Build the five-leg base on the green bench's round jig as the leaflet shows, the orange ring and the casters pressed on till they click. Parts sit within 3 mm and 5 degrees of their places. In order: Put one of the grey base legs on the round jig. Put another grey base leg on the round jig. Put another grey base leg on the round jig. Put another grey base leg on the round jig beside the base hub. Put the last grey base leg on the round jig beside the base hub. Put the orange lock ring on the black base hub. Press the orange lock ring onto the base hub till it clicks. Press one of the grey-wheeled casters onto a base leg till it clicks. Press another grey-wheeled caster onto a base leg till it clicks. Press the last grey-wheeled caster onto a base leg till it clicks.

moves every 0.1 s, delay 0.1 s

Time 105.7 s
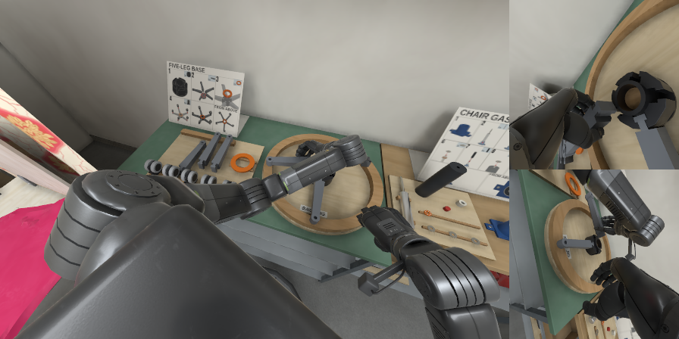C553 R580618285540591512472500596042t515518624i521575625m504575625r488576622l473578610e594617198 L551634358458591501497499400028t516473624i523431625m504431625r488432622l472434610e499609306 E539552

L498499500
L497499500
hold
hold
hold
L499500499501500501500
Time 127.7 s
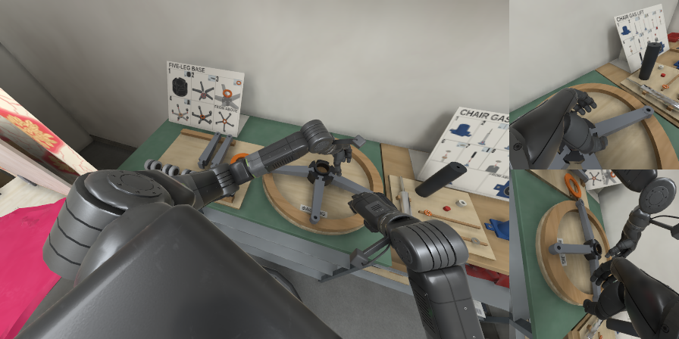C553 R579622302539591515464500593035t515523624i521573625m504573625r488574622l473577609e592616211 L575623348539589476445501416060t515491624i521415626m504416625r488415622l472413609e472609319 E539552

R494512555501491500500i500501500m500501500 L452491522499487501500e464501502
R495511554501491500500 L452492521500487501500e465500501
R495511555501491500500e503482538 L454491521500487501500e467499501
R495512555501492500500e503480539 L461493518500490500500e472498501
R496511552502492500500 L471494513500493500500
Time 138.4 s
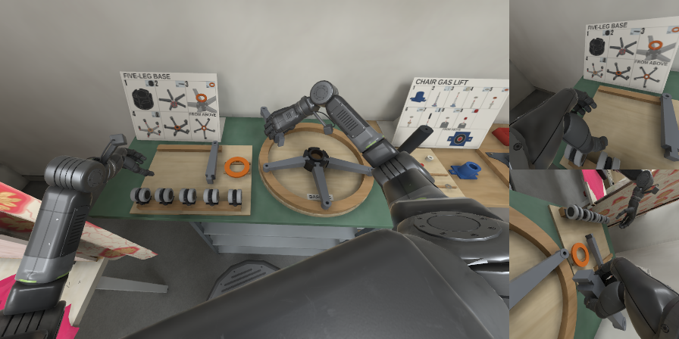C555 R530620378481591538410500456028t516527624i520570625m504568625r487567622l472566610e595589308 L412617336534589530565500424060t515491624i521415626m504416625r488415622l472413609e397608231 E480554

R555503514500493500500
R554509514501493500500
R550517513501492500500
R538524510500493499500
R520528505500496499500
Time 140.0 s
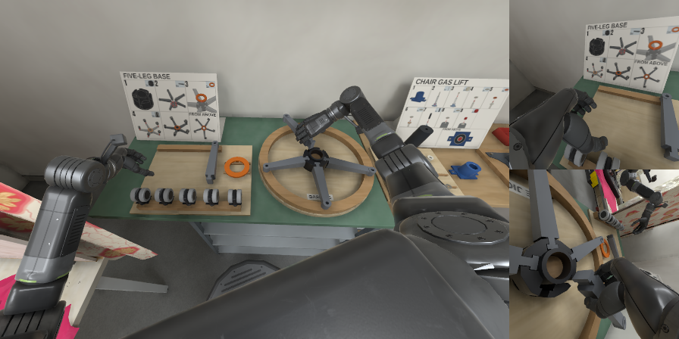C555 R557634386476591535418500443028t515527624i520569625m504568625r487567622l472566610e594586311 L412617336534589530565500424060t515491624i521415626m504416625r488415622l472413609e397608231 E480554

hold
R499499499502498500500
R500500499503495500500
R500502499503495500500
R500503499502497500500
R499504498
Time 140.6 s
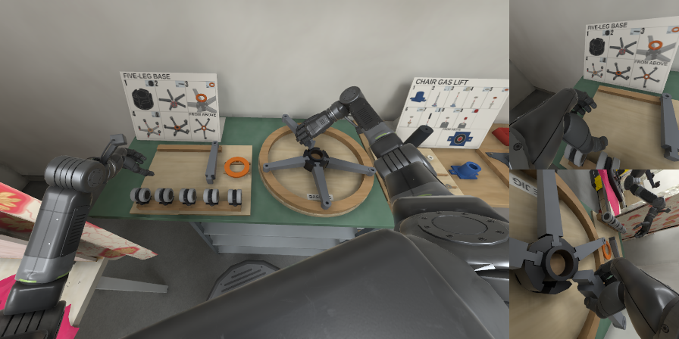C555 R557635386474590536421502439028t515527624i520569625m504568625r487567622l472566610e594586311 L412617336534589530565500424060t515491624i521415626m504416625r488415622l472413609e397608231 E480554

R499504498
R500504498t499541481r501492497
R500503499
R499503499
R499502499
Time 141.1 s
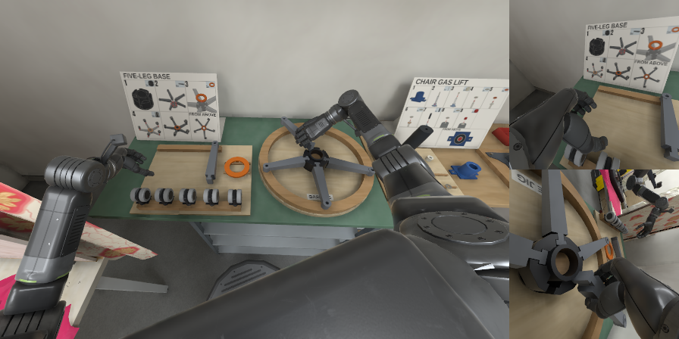C555 R557638386474590536421502439028t513526624i520569625m504569625r487568622l472566610e593587311 L412617336534589530565500424060t515491624i521415626m504416625r488415622l472413609e397608231 E480554

R500503499
R500504498
R500497499t503541481i500476492
R500496499
hold
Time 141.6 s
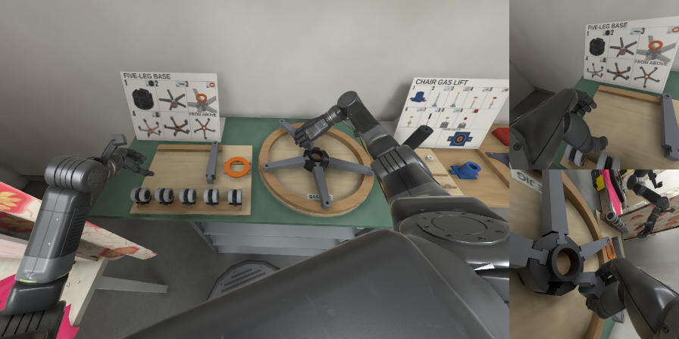C555 R557638386474590536421502439028t512526624i521568625m504569625r487569622l472566610e593587311 L412617336534589530565500424060t515491624i521415626m504416625r488415622l472413609e397608231 E480554

hold
hold
Rt505541481i499477492
R500497498501501501500
R501496497501506504500
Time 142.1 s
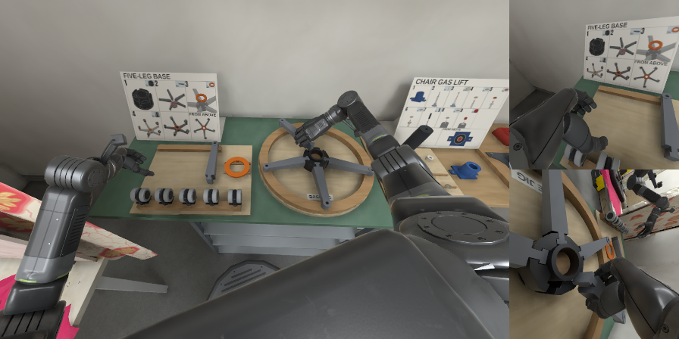C555 R557638386474590536421502439028t512526624i521569625m504569625r487569622l472566610e593587311 L412617336534589530565500424060t515491624i521415626m504416625r488415622l472413609e397608231 E480554

R501495497500509506500
hold
hold
R499500499
R499502499t505541481m501488496r501492497
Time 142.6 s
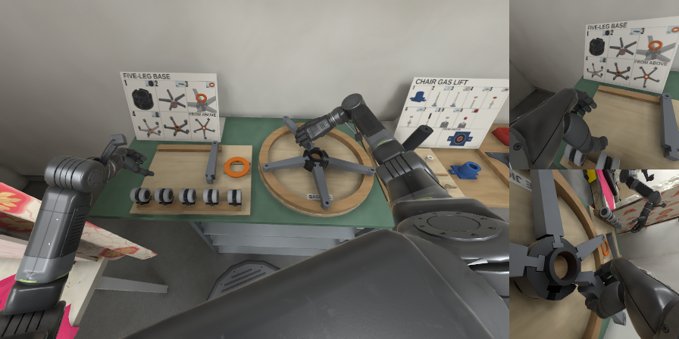C555 R557638386472588538416497446028t513526624i521569625m504569625r487568622l472566610e595589308 L412617336534589530565501424060t515491624i521415626m504416625r488415622l472413609e397608231 E480554

R500503499
R500503499
R499503498
R499504498501501500500
R499504498
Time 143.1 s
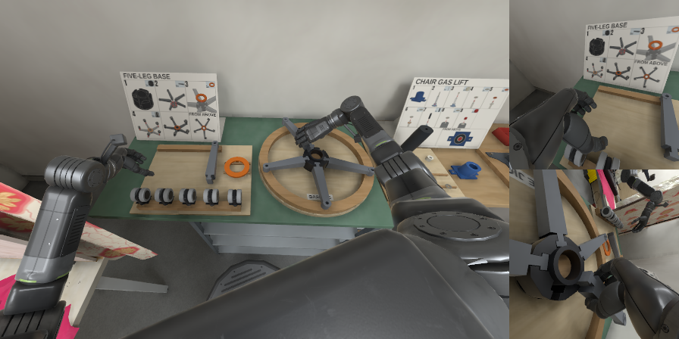C555 R557641385473588538416497446028t514526624i521569625m504569625r488568621l472566610e595590308 L412617336534589530565500424060t515491624i521415626m504416625r488415622l472413609e397608231 E480554

R499504499
R499504499
R499504499t506541481
R499504499500500500500
R499504498
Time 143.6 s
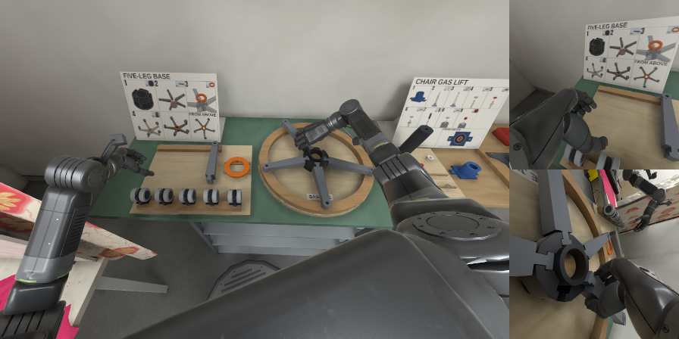C555 R557644386473588539416498446028t514526624i521569625m504569625r488568621l472566610e594590308 L412617336534589530565500424060t515491624i521415626m504416625r488415622l472413609e397608231 E480554

R499504498
R499504498
R499504499
R499504499
R499504499
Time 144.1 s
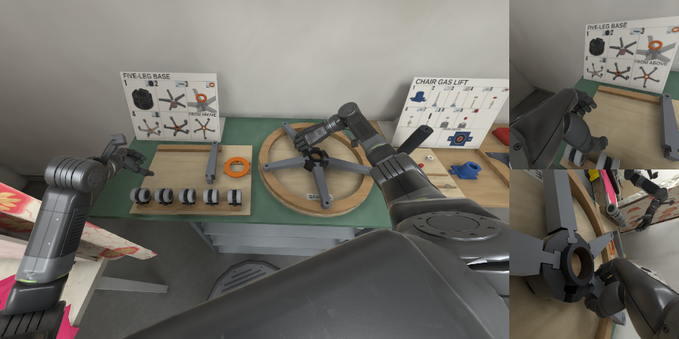C555 R557647386473588538416497446028t514526624i521569625m504569625r488568621l472566610e592591309 L412617336534589530565500424060t515491624i521415626m504416625r488415622l472413609e397608231 E480554

R499504498
hold
hold
hold
Rt506542480r500493498
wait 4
R499499499500499500500t505533487i500482494m500491497r501494498
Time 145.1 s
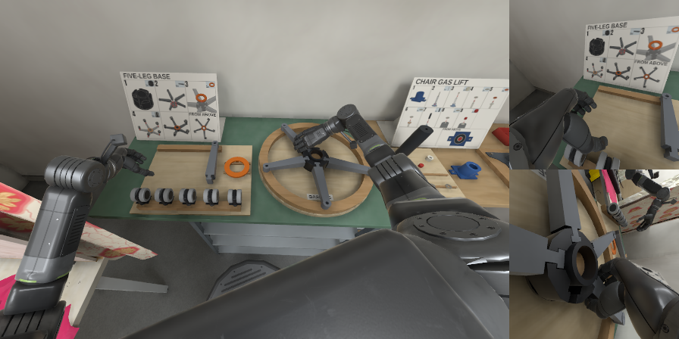C555 R557648385473588538416498446028t514526624i521569625m504569625r487568622l472566610e592591309 L412617336534589530565500424060t515491624i521415626m504416625r488415622l472413609e397608231 E480554

Rt501512497i500494499m500497499r500498499
R499500498500499500500t500499500i500501500m500501500r500501500l500501500
R500501498t500499500r500502500l500502500
Rt500499500i500502500m500502500r500502500l500503500
R500499499t500499500i500502500m500503500r500503500l500503500
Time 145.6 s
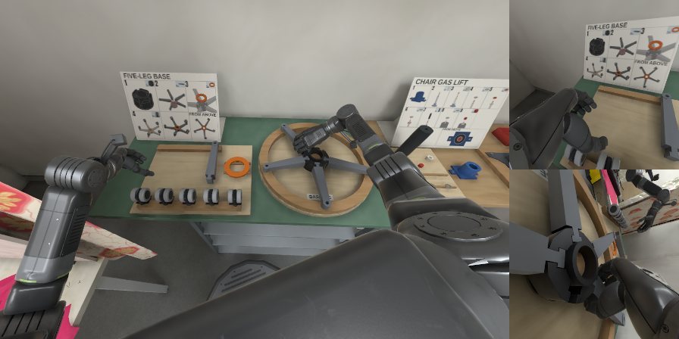C555 R557649385472588538417497445033t514523624i521570625m504570625r487570621l472568610e591591309 L412617336534589530565501424060t515491624i521415626m504416625r488415622l472413609e397608231 E480554

R499497499t500495500i500506500m500506500r500506500l500507500
R500493499t501489499i500511500m500510500r500510500l500513500
R500478499t501490500i500508500m500507500r500507500
R499461499t501495500i500503500r500504500
R495449498t501500500
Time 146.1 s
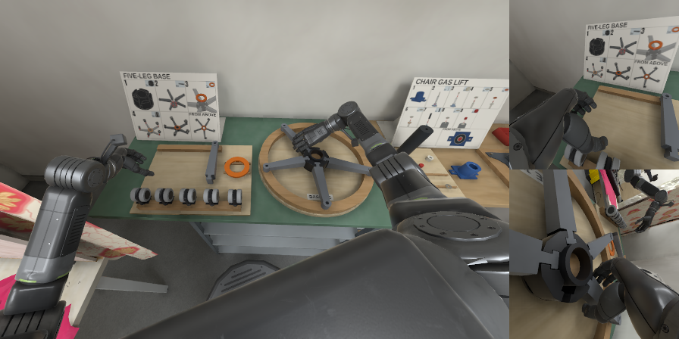C555 R557638385472588538417498445053t515512624i521580625m504580625r487579621l472581610e594590308 L412617336534589530565500424060t515491624i521415626m504416625r488415622l472413609e397608231 E480554

R489449495500502500500
R472463490500505500500t500501500
R454481484500508500500
R444495481499509500500
R442500481499509500500e495512494
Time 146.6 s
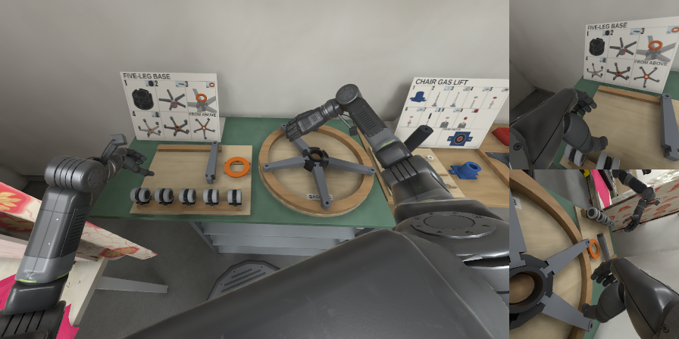C555 R541626380477589540412498453051t515514624i521579625m504580625r487580622l472582610e598591305 L412617336534589530565501424060t515491624i521415626m504416625r488415622l472413609e397608231 E480554

R442502481499509500500
R443502481500509500500t500503500i500497500m500497500r500497500l500499500
R443503480500510500500t500505500m500499500r500496500l500496500
R444503480499509499500t501519497i500490499m500495499
R443503481499509500500t500501500i500499500m499500500
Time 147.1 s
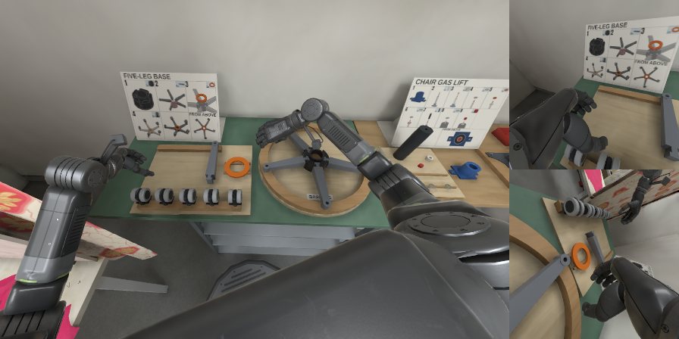C555 R512628371485590542405499468041t515520624i521575625m504578625r487576622l472578610e591598305 L412618336534589530565500424060t515491624i521415626m504416625r488415622l472413609e398608231 E480554

R444503482500509500500t501513498i500492499m500495499
R443503481500510500500t500493502i500503501m500499501
R444503481500510500500t500495501
R444505481499509500500
R444506481499509500500i500502500
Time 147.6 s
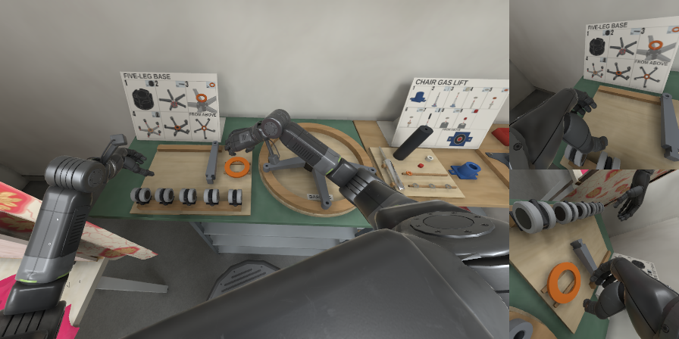C555 R483631362493590543401499485040t515520624i521575626m504575626r487576622l472578610e573605306 L412618336534589530565500424060t515491624i521415626m504416625r488415622l472413609e398608231 E480554

R445507481499509500500
R447509481500509500500
R456510485500507500500
R466508488500505500500
R482504493
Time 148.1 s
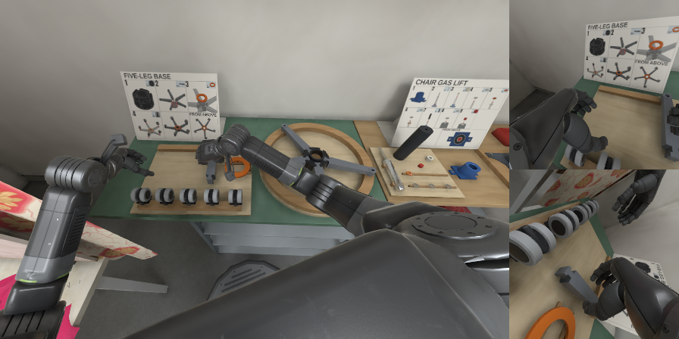C555 R460636354499591542400500499042t515519624i521576626m504575626r487576622l472578610e552610305 L412618336534589530565500424060t515491624i521415626m504416625r488415622l472413609e398608232 E480554

hold
hold
hold
R501499500500500500500
R501502500
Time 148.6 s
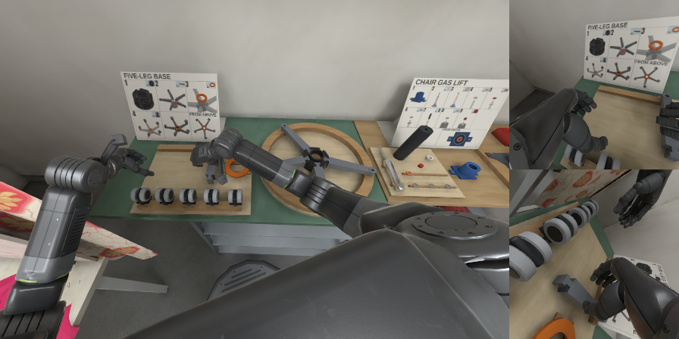C555 R458636353500591542400500499042t515519624i521576626m504575626r487576622l472578610e550610304 L412618336534589530565500424060t515491624i521415626m504416625r488415622l472413609e398608231 E480554

R502516500
R503530500
R503536500
R502531499
R501518499
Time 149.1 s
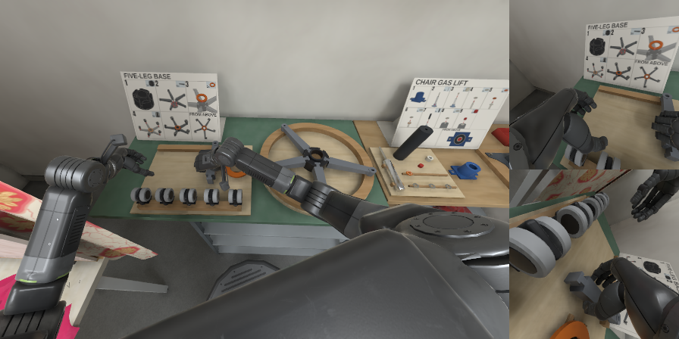C555 R458649354500591542400500499042t515519624i521576626m504575626r487576622l472578610e551613301 L412618336534589530565500424060t515491624i521415626m504416625r488415622l472413609e398608231 E480554

R501506499
hold
Rt500503500i500496500m500497500r500497500l500499500
Rt500509500i500491500m500491500r500492500l500493500
Rt500512500i500487500m500487500r500488500l500489500
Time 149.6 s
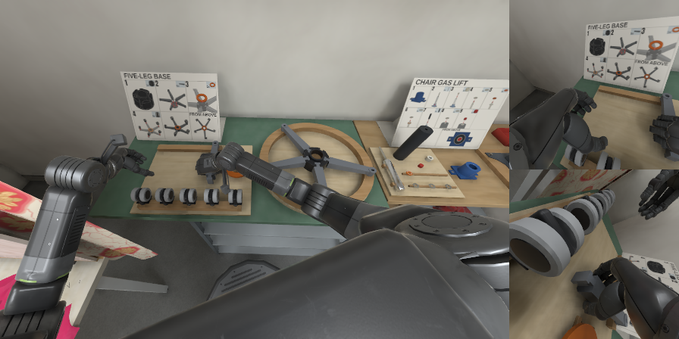C555 R458651353500591542400500499036t515522624i521572626m504572626r487573622l472576610e551613300 L412618336534589530565500424060t515491624i521415626m504416625r488415622l472413609e398608231 E480554

Rt500511500i500488500m500488500r500488500l500489500
Rt501508498i500495498m500498498r500494500
Rt502527491i499489496m500496497
Rt505543481i499481492m500493495r501495498
Rt505546478i499477491m501489495r501493498
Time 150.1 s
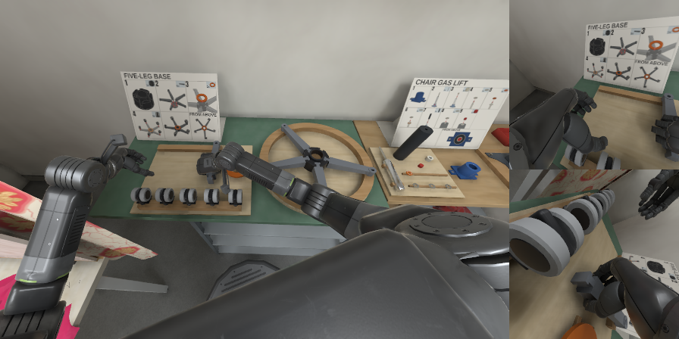C555 R458651353500591542400500499028t516525624i521569626m504568625r487566622l472565610e551613300 L412618336534589530565500424060t515491624i521415626m504416625r488415622l472413609e398608231 E480554

Rt504545478i499473490m501486495l501499500
Rr501492497l501498500
Rt503543479
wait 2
Rr500494498l500498499
hold
R502500499
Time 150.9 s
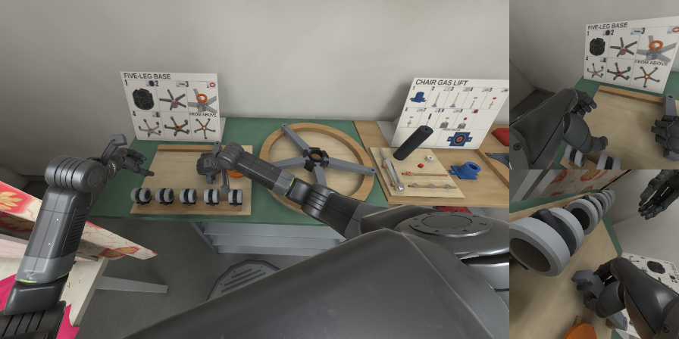C555 R458651353500591542400500499028t517526624i521569626m504568626r487566622l473562609e551613300 L412618336534589530565500424060t515491624i521415626m504416625r488415622l472413609e398608231 E480554

Re499503497
hold
hold
hold
R502482500
R502464500
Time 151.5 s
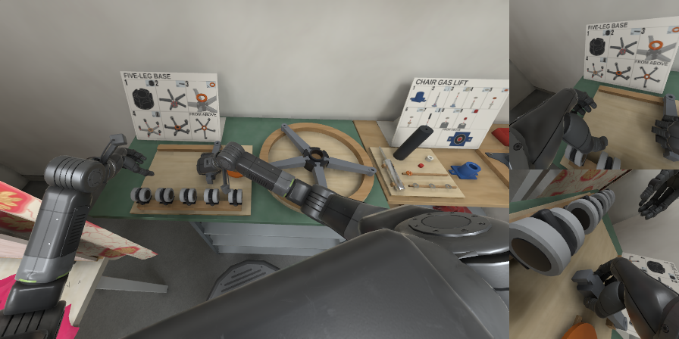C555 R459651353500591542400500499028t517526624i521569626m504568626r487566622l472562609e551613300 L412617336534589530565500424060t515491624i521415626m504416625r488415622l472413609e398608232 E480554

R501447501
R501444499t502543479r501493498l500499500
R503443500
R509448501500502500500
R526462506500504500500
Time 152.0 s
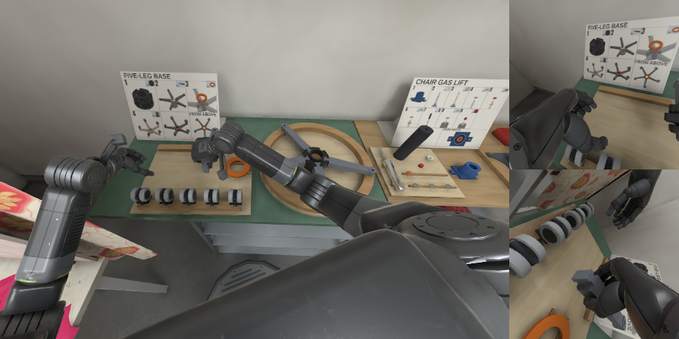C555 R459625353499591542400500499028t517526624i521569626m504568626r487566622l473561609e550607308 L412617336534589530565500424060t515491624i521415626m504416625r488415622l472413609e398608231 E480554

R544479510500507500500
R554491513500508500500
R555497514500508500500t501543479l500501500
R555500514500508499500
R555501513500509499500e538500489
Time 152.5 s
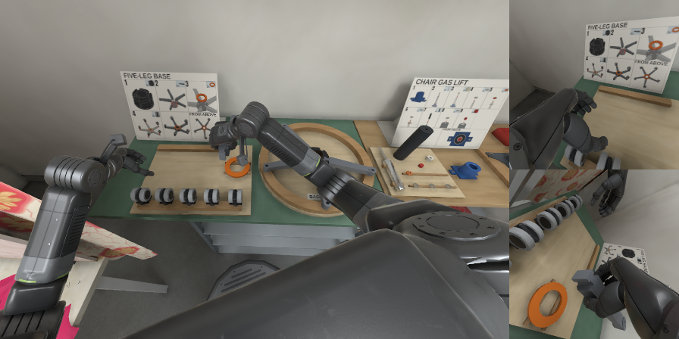C555 R485618360505591542401500513028t516526624i521569626m504568626r487566622l472561609e568606307 L412617335534589530565500424060t515491624i521415626m504416625r488415622l472413609e398608231 E480554

R554501513500509500500
R554501513500508500500
R554500513501508500500
R554501513501508499500
R554501513500508499500
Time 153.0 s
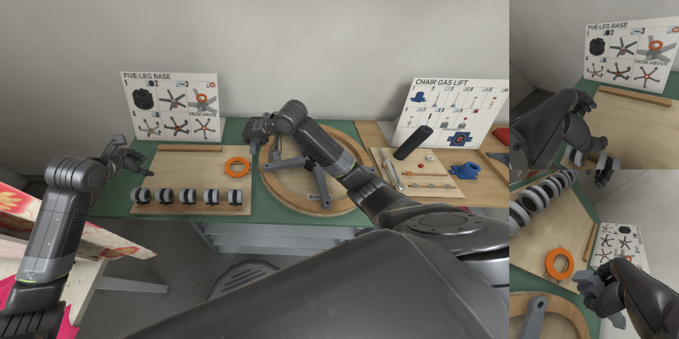C555 R510619367511591541403500526028t516526624i521569626m504568626r487566622l472562609e588603300 L412618336534589530565500424060t515491624i521415626m504416625r488415622l472413609e398608231 E480554

R554501513500509500500
R554500513500509500500e530491484
R554501513500508499500
R554501513500508499500
R554501513500509499500
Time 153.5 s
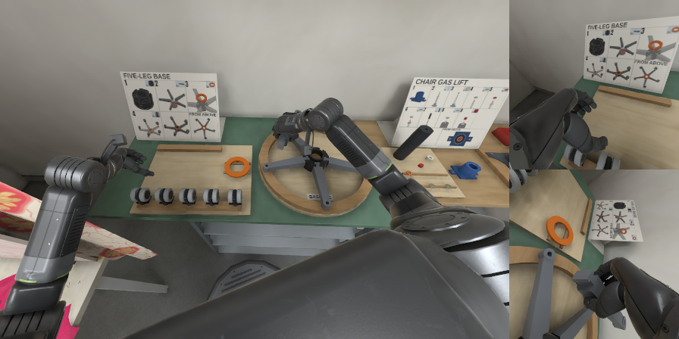C555 R538620374517591538408500540028t516526624i521569626m504568626r487566622l472562609e603598293 L412617336534589530565500424060t515491624i521415626m504416625r488415622l472413609e397608231 E480554

R554500513501509500500t500543479r501492497l500499500
R554500514501508500500
R553502514500508499500
R552505513500509499500e512492490
R549513512500508499500e508498489
